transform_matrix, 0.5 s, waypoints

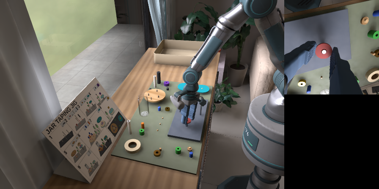R 489 -37 71, 14 12 -98, 76 63 18, 38. Base. Camera 677 841 856, 1 -82 -57, -100 4 -8
matrix: -0.636 0.759 0.137 0.489 0.772 0.625 0.116 -0.037 0.003 0.180 -0.984 0.071; gripper: 0.038
base: 0.000 0.000 0.000

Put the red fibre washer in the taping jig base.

matrix: -0.636 0.759 0.137 0.489 0.772 0.625 0.116 -0.038 0.002 0.180 -0.984 0.043; gripper: 0.031
base: 0.000 0.000 0.001
